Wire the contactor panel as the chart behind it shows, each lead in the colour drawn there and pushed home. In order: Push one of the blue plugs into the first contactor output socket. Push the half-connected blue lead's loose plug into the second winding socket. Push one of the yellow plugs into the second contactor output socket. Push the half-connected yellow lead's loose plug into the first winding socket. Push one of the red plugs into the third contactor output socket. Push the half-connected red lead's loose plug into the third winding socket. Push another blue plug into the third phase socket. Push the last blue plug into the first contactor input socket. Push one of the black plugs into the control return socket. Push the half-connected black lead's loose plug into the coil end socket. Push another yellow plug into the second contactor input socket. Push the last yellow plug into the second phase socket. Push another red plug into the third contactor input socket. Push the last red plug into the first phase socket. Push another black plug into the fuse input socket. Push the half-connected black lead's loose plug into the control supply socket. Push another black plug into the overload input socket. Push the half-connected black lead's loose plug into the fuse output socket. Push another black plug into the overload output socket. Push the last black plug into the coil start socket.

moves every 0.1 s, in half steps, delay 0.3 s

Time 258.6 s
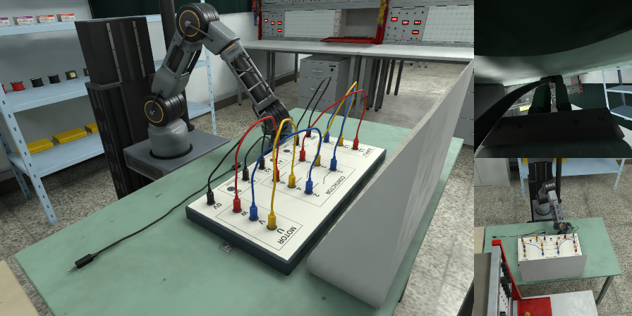C528 R535606495519561577403500524012e473513480

R481470490480500504500
R476472484475496507500
R476476482471492507500
R478480478467488507500
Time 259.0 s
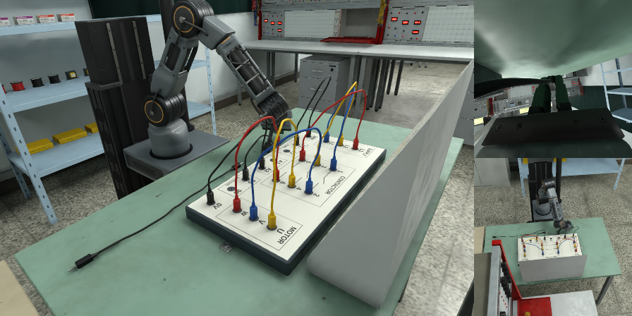C528 R534602495519564575403500524012e468509483

R477482476467486507500
R481482474466486505500
R485486471466484505500
R489488469466482503500
